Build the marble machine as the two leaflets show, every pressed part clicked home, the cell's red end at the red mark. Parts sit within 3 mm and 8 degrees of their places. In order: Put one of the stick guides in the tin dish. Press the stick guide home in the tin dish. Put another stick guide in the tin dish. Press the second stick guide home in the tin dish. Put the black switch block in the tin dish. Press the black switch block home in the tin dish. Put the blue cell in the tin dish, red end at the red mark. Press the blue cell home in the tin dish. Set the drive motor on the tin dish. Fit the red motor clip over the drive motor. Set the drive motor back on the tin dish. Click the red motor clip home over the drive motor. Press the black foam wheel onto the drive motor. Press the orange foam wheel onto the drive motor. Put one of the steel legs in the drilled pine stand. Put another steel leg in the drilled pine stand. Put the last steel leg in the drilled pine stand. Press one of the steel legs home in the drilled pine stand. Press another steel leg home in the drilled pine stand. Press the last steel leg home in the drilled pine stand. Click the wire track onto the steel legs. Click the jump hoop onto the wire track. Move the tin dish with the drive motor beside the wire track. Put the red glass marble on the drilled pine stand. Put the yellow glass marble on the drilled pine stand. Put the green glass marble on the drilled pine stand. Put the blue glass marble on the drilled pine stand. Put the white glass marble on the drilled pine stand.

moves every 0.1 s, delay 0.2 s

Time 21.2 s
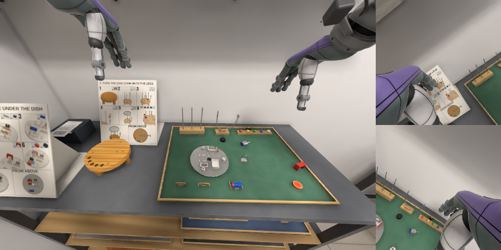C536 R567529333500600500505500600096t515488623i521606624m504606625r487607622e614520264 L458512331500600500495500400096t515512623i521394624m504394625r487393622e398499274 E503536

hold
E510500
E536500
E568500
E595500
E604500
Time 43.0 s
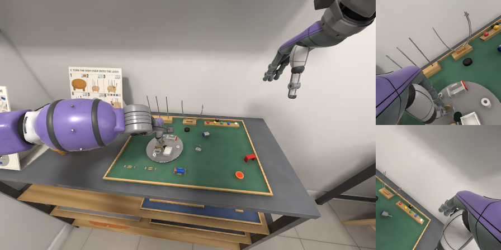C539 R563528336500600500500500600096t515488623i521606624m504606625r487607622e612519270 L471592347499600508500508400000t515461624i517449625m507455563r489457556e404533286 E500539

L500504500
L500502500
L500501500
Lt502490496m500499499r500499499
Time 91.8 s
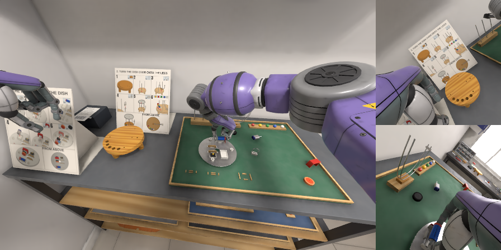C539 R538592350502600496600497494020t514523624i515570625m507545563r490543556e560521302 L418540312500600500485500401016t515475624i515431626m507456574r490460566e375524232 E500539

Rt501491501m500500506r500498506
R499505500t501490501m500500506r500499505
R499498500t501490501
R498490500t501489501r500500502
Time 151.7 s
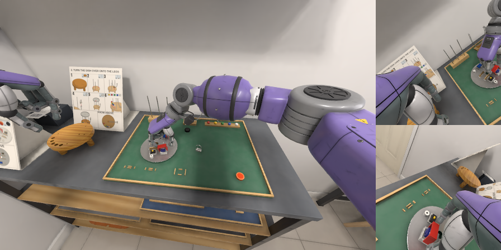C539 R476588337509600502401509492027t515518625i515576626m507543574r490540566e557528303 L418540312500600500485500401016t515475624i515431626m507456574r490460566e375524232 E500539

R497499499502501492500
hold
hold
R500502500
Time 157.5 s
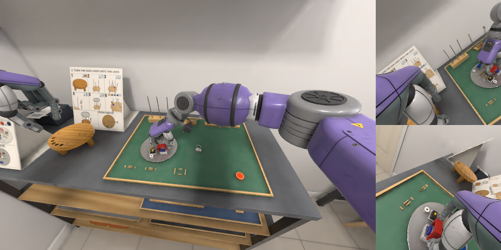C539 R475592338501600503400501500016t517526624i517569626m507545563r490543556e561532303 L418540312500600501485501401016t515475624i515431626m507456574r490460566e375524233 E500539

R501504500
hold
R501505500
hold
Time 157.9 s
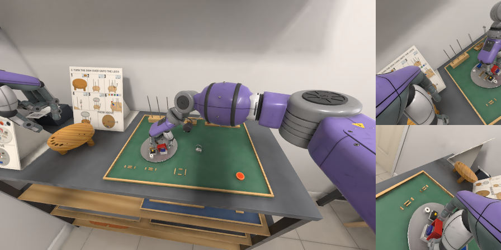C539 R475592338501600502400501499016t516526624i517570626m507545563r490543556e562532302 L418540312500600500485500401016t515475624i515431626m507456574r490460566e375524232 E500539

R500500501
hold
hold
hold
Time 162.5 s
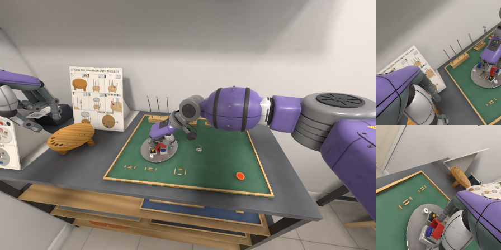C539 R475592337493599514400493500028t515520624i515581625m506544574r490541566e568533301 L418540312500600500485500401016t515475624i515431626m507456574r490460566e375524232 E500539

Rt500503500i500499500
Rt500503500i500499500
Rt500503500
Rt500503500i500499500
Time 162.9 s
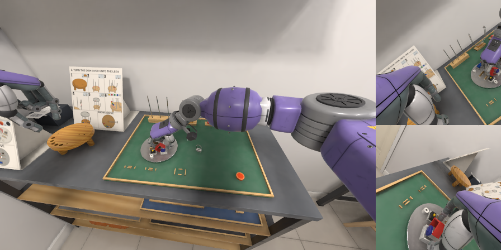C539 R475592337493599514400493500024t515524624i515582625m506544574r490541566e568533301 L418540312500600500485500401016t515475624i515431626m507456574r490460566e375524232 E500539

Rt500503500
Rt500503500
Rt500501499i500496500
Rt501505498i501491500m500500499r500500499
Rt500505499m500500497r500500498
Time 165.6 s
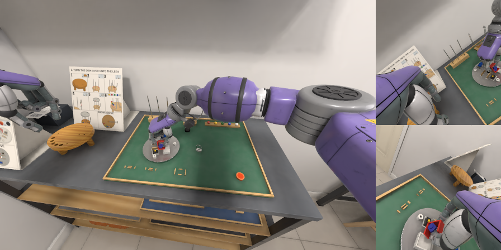C539 R476586338500600503400500499004t516539622i516570625m506545565r490542558e563529302 L418540312500600500485500401016t515475624i515431626m507456574r490460566e375524232 E500539

R500499500500500500500t501514495i502483496
hold
R500500500
hold
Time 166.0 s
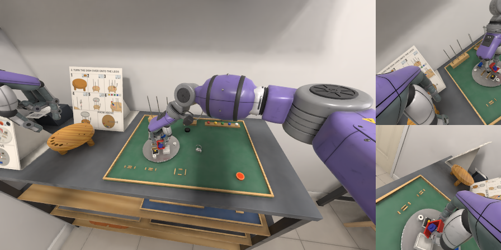C539 R476586338501600503400501499003t516540622i515570625m506545563r490543556e562529302 L418540312500600500485500401016t515475624i515431626m507456574r490460566e375524232 E500539

R500499500
R500495500
R500490500
R502485500
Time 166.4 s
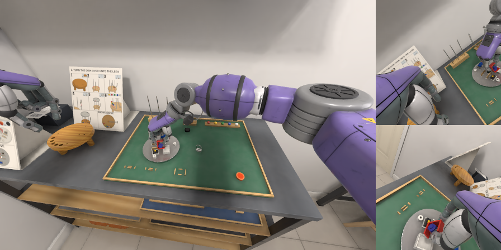C539 R476585338501600503400501499003t516540622i515570625m506545563r490543556e562529302 L418540312500600500485500401016t515475624i515431626m507456574r490460566e375524232 E500539

R505483501501500500500
R514489502503500501500
R523496503505500502500e525495494
R532500505506500502500
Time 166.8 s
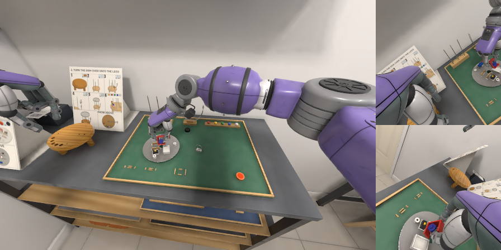C539 R479579338500600505400500499003t516540622i515570625m506545563r490543556e566526301 L418540312500600500485500401016t515475624i515431626m507456574r490460566e375524232 E500539

R539502506508501502500
R541504505508501503500
R541503505508501503500e537503483
R541503506509501502500i503481495m500501499
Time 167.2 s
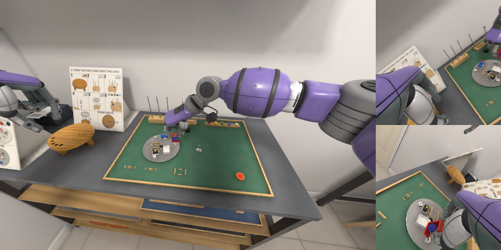C539 R494580341496599516400496500003t516540622i515570625m506545563r490543556e582527296 L418540312500600500485500401016t515475624i515431626m507456574r490460566e375524232 E500539

R541503506509500502500t501514495
R540503506508500502500
R541503506508501503500i502482494
R541503506509501503500e529505475
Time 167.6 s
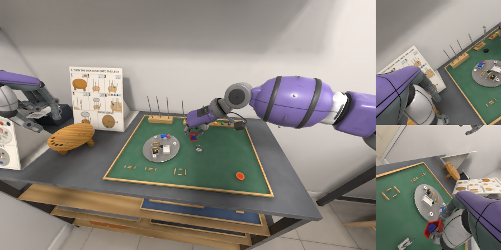C539 R512581344493595529400493500003t516539623i516569625m506546562r490543556e597529287 L418540312500600500485500401016t515475624i515431626m507456574r490460566e375524232 E500539

R540504506509501502500
R539504506508501502500
R535504505507500502500
R525508504505500501500
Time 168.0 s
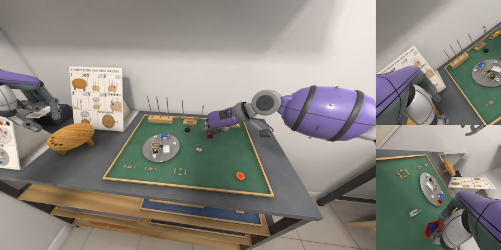C539 R531582347489590543401488500003t516539623i515569625m506546562r490543556e608532276 L418540311500600500485500401016t515475624i515431626m507456574r490460566e375524232 E500539

R513513502503500501500
R506518501
R502520501
R500518500
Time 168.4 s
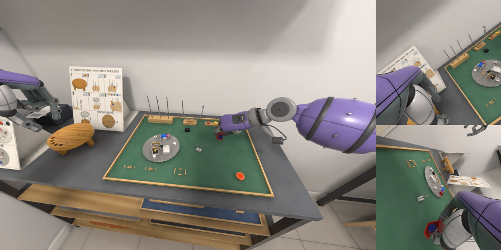C539 R537587348488588546401487500003t516539623i515569625m506546562r490543556e611536271 L418540311500600500485500401016t515475624i515431626m507456574r490460566e375524232 E500539

R500513500
R500509500
R500506500e499499501
R500505500
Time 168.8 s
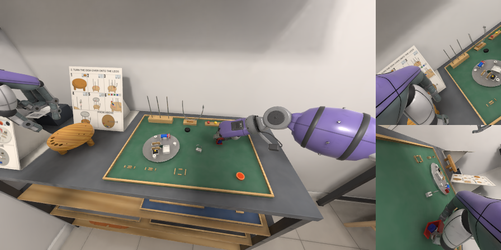C539 R537593348488588546401487500003t516539623i515569625m506546562r490543556e611539272 L418540311500600500485500401016t515475624i515431626m507456574r490460566e375524232 E500539

R500503500
R500502500
Rt503516494i502481494
hold
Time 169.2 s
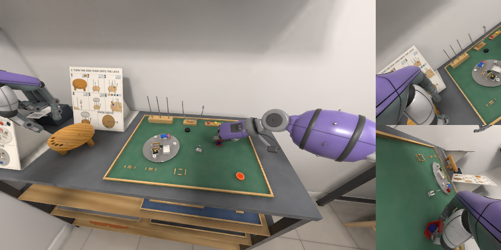C539 R537595348488588546401487500003t515540622i515570625m506546562r490543556e610539272 L418540312500600500485500401016t515475624i515431626m507456574r490460566e375524232 E500539

hold
hold
hold
Rt502508498i502490498
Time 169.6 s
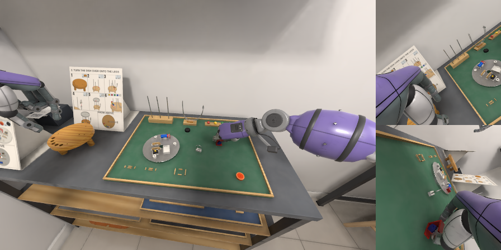C539 R537595348488588546401487500003t515540622i514570625m506546562r490543556e610539272 L418540312500600500485500401016t515475624i515431626m507456574r490460566e375524232 E500539

Rt499500500i500499500
Rt500499500i500501500
Rt500498500i500501500
Rt501498500i500501500
Rt501497500i500502500
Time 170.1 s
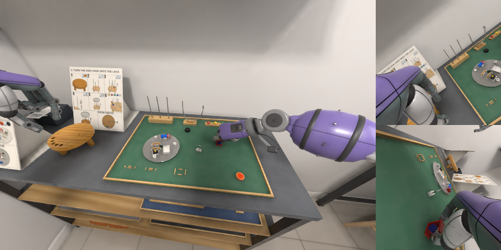C539 R537595348488588546401487500007t514537623i515572625m506546562r490543556e610539272 L418540312500600500485500401016t515475624i515431626m507456574r490460566e375524232 E500539

Rt501484501i500509500m500499504r500499504
Rt500480501i500511500m500499506r500499505
Rt500483501i500507500r500499505
Ri501501500m500500506r500499505
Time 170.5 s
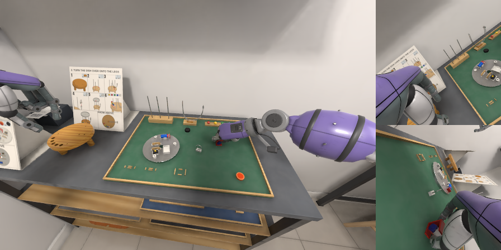C539 R537595348488588546401487500027t515522624i514582625m506544567r490542560e610539272 L418540312500600500485500401016t515475624i515431626m507456574r490460566e375524232 E500539

Ri500497500m500500505r500499505
Rt500498500i500496500m500499505r500499504
Ri500497500
hold
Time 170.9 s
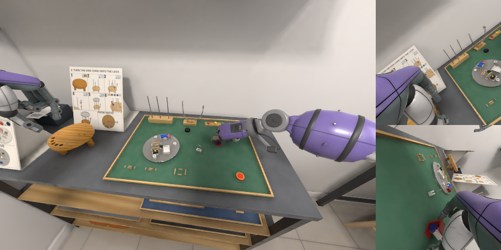C539 R537595348488588546401487500031t515516624i515579625m506544574r490540566e610539272 L418540312500600500485500401016t515475624i515431626m507456574r490460566e375524232 E500539

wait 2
R500494499
R500488498500501500500t500503500i500497500
R500480497500503500500t500508500i500492500
R499478496500505499500t500502500i500498500
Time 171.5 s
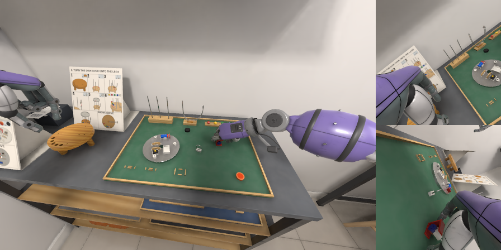C539 R537592348489588547401487500030t515516624i515578625m506543574r490540566e611538271 L418540312500600500485500401016t515475624i515431626m507456574r490460566e375524232 E500539

R498482498500512497500t501509499i501491499m500500499r500500498
R495489499500519497500t500502500i500496500m500500501r499500500
R493491499500523497500t500503500i500496500r500500501
R493495500500525496500t500502501i500498501m500500501r500500501
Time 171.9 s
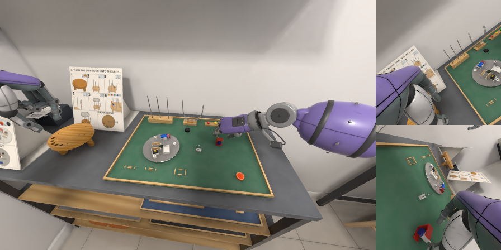C539 R536585347500588548402490518018t515524624i516570625m506543573r490540565e612531271 L418540312500600500485500401016t515475624i515431626m507456574r490460566e375524232 E500539

R493497501501528495500t500505499i500494499m500500499
R492499503502532495500t500501500i500498500m500501500
R491499503502535495500t500504499i500495499
R491500503501536495500t500499501i500502501m500500501
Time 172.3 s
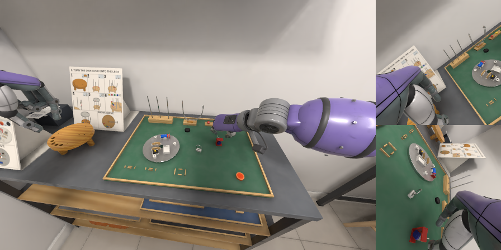C539 R534584347521587544414495550014t515526624i516566625m506543574r490540566e607533277 L418540312500600500485500401016t515475624i515431626m507456574r490460566e375524232 E500539

R491500504501537494500e456504536
R491502504501539493500e447503537
R491504503501540493500e442506533
R492507503501537494500e444509526
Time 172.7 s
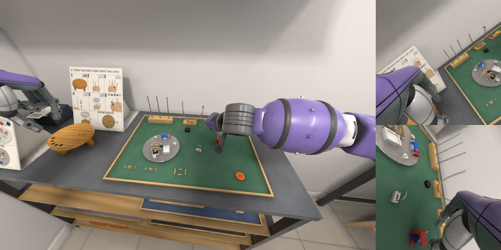C539 R532583348547584527451499587015t515526625i516567626m506543575r490540566e589535291 L418540312500600500485500401016t515475624i515431626m507456574r490460566e375524232 E500539

R493508502500530494500e452509518
R496507501499519496500e468507510
R499503500500508498500
hold
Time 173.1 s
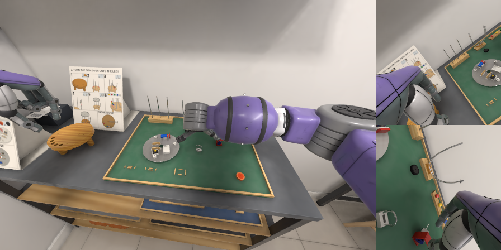C539 R529585348561579501498500600015t515526625i516568626m506543575r490540566e571538299 L418540311500600500485500401016t515475624i515431626m507456574r490460566e375524232 E500539

hold
hold
R501503500
R503505500500501500500
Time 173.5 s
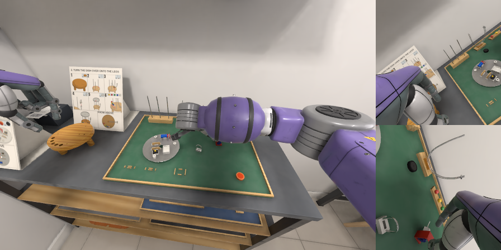C539 R529586348562579499502500600015t515526625i516568626m506543575r490540566e570539300 L418540312500600500485500401016t515475624i515431626m507456574r490460566e375524232 E500539

R505509500
R506512500499501501500
R505510501
R503506501500501500500
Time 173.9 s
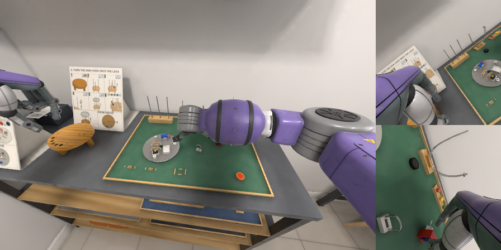C539 R531590348561579498504500600015t515526625i516568626m506543575r490540566e571541299 L418540312500600500485500401016t515475624i515431626m507456574r490460566e375524232 E500539

hold
hold
Rt500504500i500496500
Rt500506500i500493500
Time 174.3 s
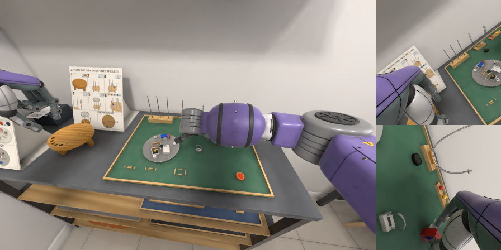C539 R532591348561579497505500600015t515526625i516568626m506543575r490540566e571541299 L418540312500600500485500401016t515475624i515431626m507456574r490460566e375524232 E500539

Rt500506500
Rt500505500i500493500
Rt500505500i501493500
Rt500501499i500497499
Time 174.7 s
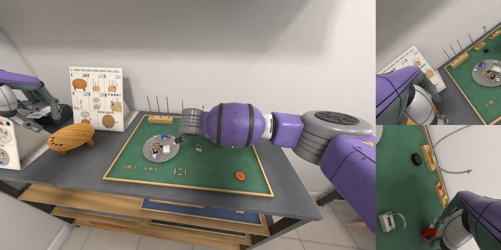C539 R532591348561579497504500600005t515532625i516560626m506543575r490540566e571541299 L418540312500600500485500401016t515475624i515431626m507456574r490460566e375524232 E500539

Rt500508498i501491497m500500499r500500499
Rt501514495i502486494m500500497r500500497
Rt502519493i503483493
Rm500500497r500500497
